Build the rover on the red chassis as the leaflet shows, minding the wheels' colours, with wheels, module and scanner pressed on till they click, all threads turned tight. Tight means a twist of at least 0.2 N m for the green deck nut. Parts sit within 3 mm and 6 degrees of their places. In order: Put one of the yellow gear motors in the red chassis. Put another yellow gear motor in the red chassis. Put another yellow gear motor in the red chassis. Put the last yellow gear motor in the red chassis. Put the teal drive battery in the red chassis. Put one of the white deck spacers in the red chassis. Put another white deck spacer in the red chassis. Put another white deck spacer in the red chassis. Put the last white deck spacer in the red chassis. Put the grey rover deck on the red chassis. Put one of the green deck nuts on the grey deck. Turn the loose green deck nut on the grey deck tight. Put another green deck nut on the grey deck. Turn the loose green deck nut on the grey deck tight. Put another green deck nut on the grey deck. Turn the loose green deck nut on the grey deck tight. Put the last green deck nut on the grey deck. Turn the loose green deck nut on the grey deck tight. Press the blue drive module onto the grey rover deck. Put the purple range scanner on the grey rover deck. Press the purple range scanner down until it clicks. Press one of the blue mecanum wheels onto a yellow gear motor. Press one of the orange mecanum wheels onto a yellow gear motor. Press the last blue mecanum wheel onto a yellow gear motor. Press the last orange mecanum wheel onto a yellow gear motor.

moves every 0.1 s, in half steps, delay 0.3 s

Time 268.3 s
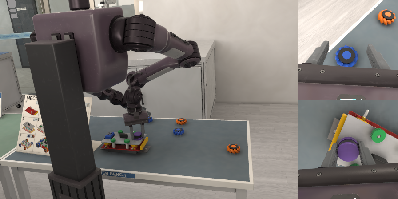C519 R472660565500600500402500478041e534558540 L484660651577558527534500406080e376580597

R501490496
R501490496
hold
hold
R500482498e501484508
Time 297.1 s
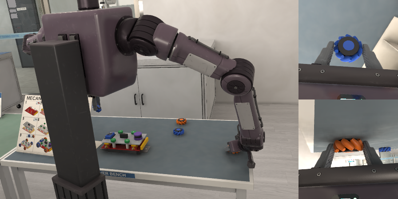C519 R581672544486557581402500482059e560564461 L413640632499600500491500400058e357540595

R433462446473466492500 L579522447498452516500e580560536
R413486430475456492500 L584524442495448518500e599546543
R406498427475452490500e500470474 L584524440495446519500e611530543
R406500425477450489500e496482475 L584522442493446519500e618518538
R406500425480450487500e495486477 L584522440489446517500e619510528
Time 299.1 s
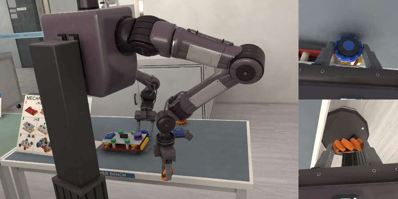C519 R499661486497600500522500402059e564552451 L478668587483582445596501471058e441563596

R443498595515452480500e405614538
R443498599517452480500e405592516
R445498597517452480500e430556534
R445496597519454483500e463516583
R444496601520454485500e481484629
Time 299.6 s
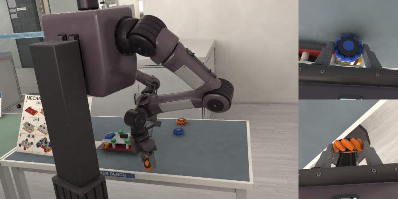C519 R483660508516598515564501423059e548582474 L478668587482581444596501471058e442563596

R445500599522452487500e478454662
R446506591524456489500e463430677
R459522569522466491500
R481546534519482493500
R497548510515496496500
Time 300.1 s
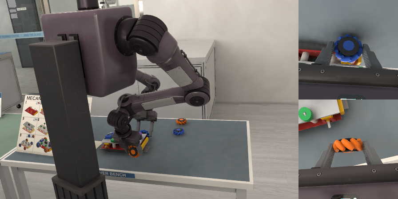C519 R467660535518589542591501459059e535585500 L478668587482581444596501471058e442563596

R502526500506500499500
hold
hold
R502496498 L496506501
R502488498 L496496501
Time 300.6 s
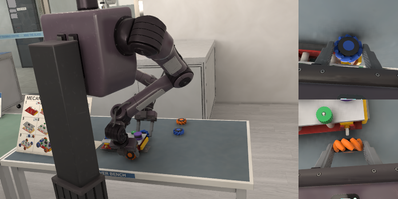C519 R463669543517581556595501470059e522573525 L478668587483581444596500471058e441563596

R500480500 L496488499
R498480498 L497480495502500498500
R499488496 L495484495
hold
hold
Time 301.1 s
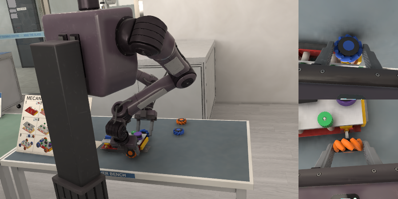C519 R464666543517582555595500470059e524574524 L478667588483582445596500470058e439562598

hold
hold
hold
hold
R499500496 L497496493
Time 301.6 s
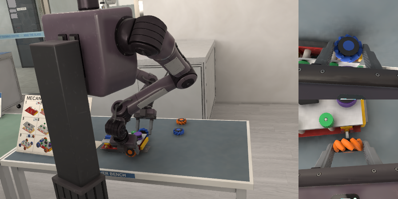C519 R464665543517582555595500470059e525574523 L477666588483582446596500470058e436561600

hold
hold
hold
R500500502 L499496494
R501500504502500498500 L499496492
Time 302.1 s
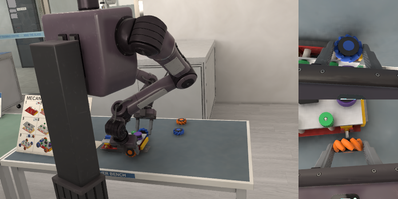C519 R464665543517582555595500470059e525574523 L477665587484582446596500470058e436561601

R501500504 L499496494
R500500502 L497498493
R503498509 L496498487
R504498513 L496498483
L498498488
hold
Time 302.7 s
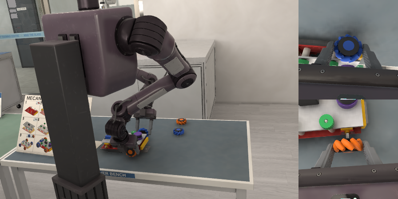C519 R464666544518581555595500470059e524574523 L477665586483582446596500470058e435561601

hold
hold
R503500507 L496498487
R506500517 L491500478
R507500521 L491500476
R508500526 L492498474
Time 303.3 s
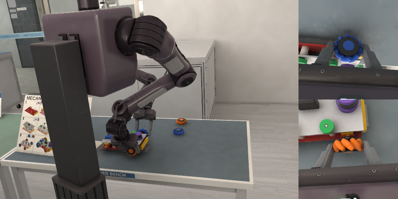C519 R464665546518581555595500470059e525573524 L476665584483582446596500470058e433561602

R511500534 L489500464
R514500543 L488502458
R514502543 L486504457491502503500
hold
hold
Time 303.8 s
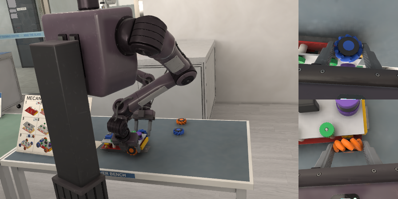C519 R465666548516583554596500471059e525571525 L476665582485584449596500471058e429561603

R512500540 L488504458
R510500530 L491502468
R506500517 L495502481
R501498504 L499502494
R499498494 L501500506
R497498491 L503498509
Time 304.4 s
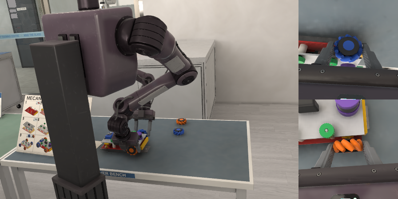C519 R465666548516584552596500471059e526571525 L476665582485584449596500471058e429561603

hold
hold
R497498491500500500522 L501496504502500500513
hold
hold
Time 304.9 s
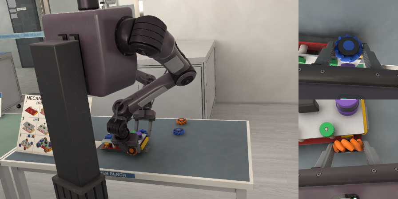C519 R465666548517582555595500470059e525572525 L476665583483582445596500470058e432562602

hold
hold
hold
R499492494 L500492500
R493458477498500502500 L506458517502500498500
R493426463493500503500 L505424535507504497500e485442530
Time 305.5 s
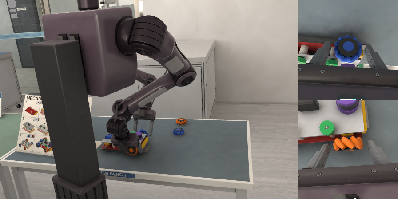C519 R465666547517582555595500470081e525572525 L476665584483582446596500470071e433561602

R527428466487500504500 L473424543515518494500e471420542
R567444474481500505500 L439442543521534493500e454418540
R588460479481500505500 L416460550520546491500e449434533
R600474479483500504500 L407472557516552490500e438448521
R604480479483500504500e593390473 L406478561516552488500e433454516
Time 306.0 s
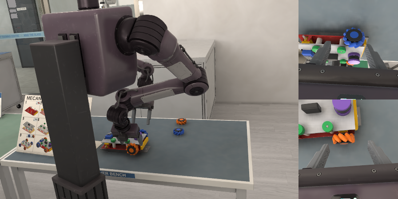C519 R468652541515586549595500470081e535578510 L472651592481587455592500461071e428550608

R602480479483500506500 L406480559514552488500e428454511
R601480477483500506500 L409478557512552486500e414464505
R599478476483500506500 L411474555513552484500e401470497
R599480474483500506500 L409476555511554483500
R601480477483500504500 L411478555509554483500
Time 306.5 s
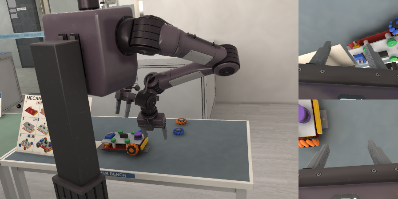C519 R496645535510594533596500470081e560558496 L447644608476595480562499422071e408534615

R603480477483502504500 L413478556507552483500e378494462
R603480477483502506500 L415480554505552481500e380508450
R600480479483500506500 L422498547503548478500
R600482479483500506500 L436514539501540478500
R590502477481500505500e500480488 L462512523500524488500
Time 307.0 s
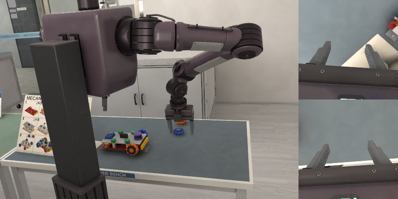C519 R525640529505598518595500470081e569539471 L423638624488599498516500401071e376528609

R578518479481500505500e500490510 L489504506e493508493
R548516487487500504500 Le500506500
hold
hold
R495498495500500498500
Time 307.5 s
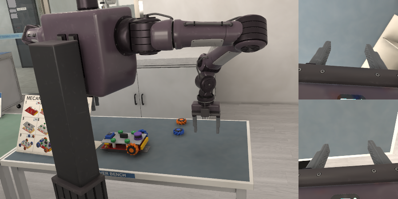C519 R549639524500600501595501470081e569533461 L411640632500600500492500400071e359530598

hold
hold
L502498500
L504498501
R500500498
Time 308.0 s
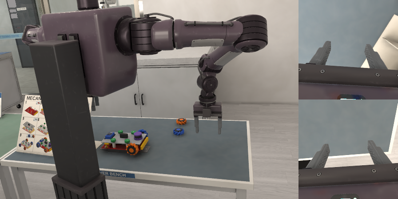C519 R549639523500600500595500470081e569533462 L411640631500600500492500400071e358531598

hold
hold
hold
B503500498
B512500492
B523499484
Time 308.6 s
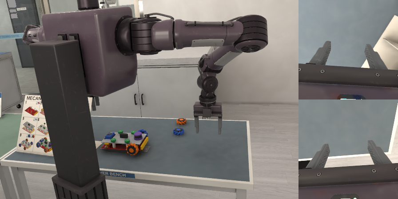C519 R549640523500600500595500470081e569533462 L412639632500600500492500400071e359531598

B533499477
B538499474
B539499474
B536499476
B528499480
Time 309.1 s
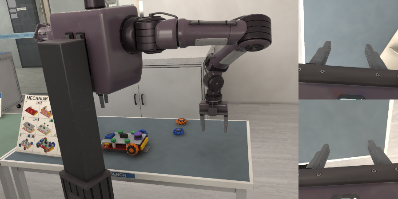C519 R558639526500600500594500465081e574533464 L427639642500600500487500401071e370531609

B516500488
hold
hold
hold
hold
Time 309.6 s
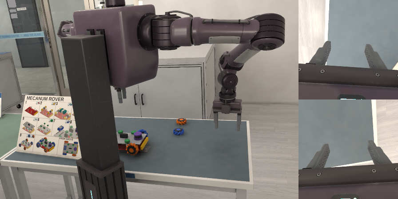C519 R571640530499600500591501458081e582533465 L448640654499600499480499402071e390531627

hold
hold
hold
hold
hold
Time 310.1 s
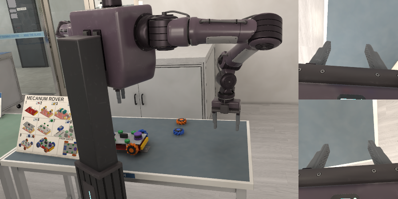C519 R569640529500600500591500458081e582533466 L447640654500600500480500402071e390531627

hold
R482508524491522505500
R464518549480542511500
R457522558478550515500
R455520558479550517500
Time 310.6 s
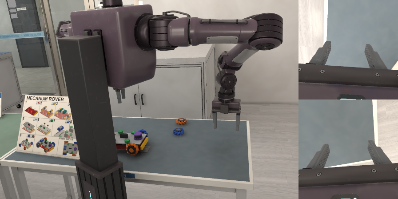C519 R569640529499600499590500456081e582533466 L447639654500600500480500402071e390531627

R453518556481550519500
R451516555485550520500
R453518556487550520500
R455518558489550523500
R455518560492548525500
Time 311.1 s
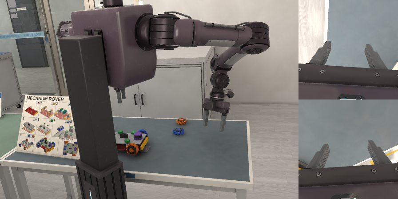C519 R557646546479596484559500420081e583541492 L447640654500600500480499402071e390531627

R456518562494548525500
R456518564496550526500
R456516564498550524500
R456516564502548525500
R458516564504548525500
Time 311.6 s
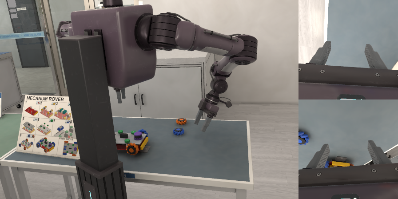C519 R544651564451587492515500401081e578552504 L447640654500600500480500402071e390531627

R458516566506550525500
R459516569508550526500
R462514567511550524500e473550478
R464514567513548520500e471550477
R468514562514540516500
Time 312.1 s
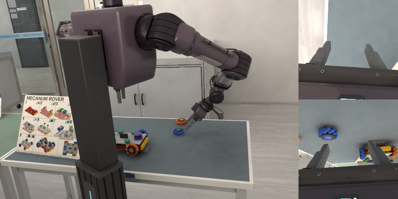C519 R532656583434572522468499405081e572565503 L447640654500600500480500402071e390531627

R472512552510528512500
R483508530505514505500
hold
R500498498
hold
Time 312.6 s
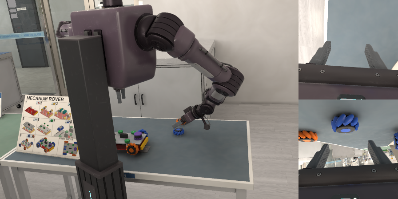C519 R523660600436558551437499423081e563578499 L447639654500600500480500402071e390531627

hold
hold
hold
R498496498
hold
hold
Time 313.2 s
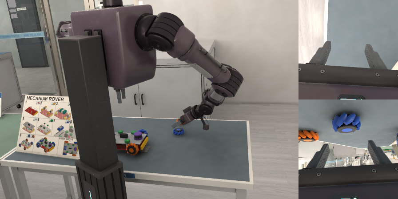C519 R523660601437558552436500423081e563579500 L447640654500600500480500402071e390531627

hold
R501526496
R501552496
R501554496502502500500
R502542498
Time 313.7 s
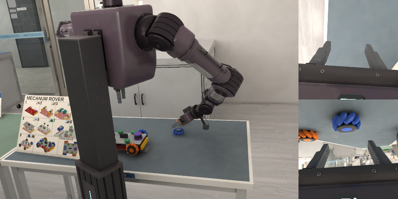C519 R523660601437558552436500423081e563579500 L447640654500600500480500402071e390531627

R501524496
hold
hold
hold
R501498496500500500460 L500498498500500500509
